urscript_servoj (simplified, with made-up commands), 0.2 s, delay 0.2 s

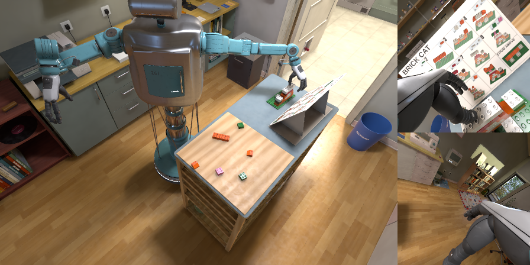R joints 79 55 -36 109 67 -105 38, 476 -317 442, 0 0 -100, 100 0 0, 96, tips 15 -12 123, 21 106 124, 4 106 125. L joints -52 28 90 68 80 -65 -43, -83 753 132, 0 0 -100, -70 -72 0, 52, tips 15 -13 125, 24 -80 126, 6 -80 125. Torso joints 431. Base. Camera 1047 257 1099, -60 -5 -80, -8 100 -1
right: servoj([1.3714, 0.9607, -0.6352, 1.9015, 1.1665, -1.8373, 0.6575])
right: rq_move(0)
right: set_thumb([0.015, -0.012, 0.123])
right: set_index([0.021, 0.106, 0.124])
right: set_middle([0.004, 0.106, 0.125])
left: servoj([-0.9105, 0.4931, 1.5686, 1.1909, 1.3893, -1.1407, -0.7564])
left: rq_move(118)
left: set_thumb([0.015, -0.013, 0.125])
left: set_index([0.024, -0.080, 0.126])
left: set_middle([0.006, -0.080, 0.125])
set_torso([0.431])
set_base([0.000, 0.000, 0.0000])

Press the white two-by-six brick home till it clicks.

right: servoj([1.3722, 0.9595, -0.6361, 1.9019, 1.1656, -1.8386, 0.6585])
left: servoj([-0.8757, 0.5079, 1.5406, 1.1383, 1.3785, -1.1092, -0.7925])
left: rq_move(117)
left: set_thumb([0.016, -0.013, 0.125])
set_base([0.000, 0.000, 0.0001])
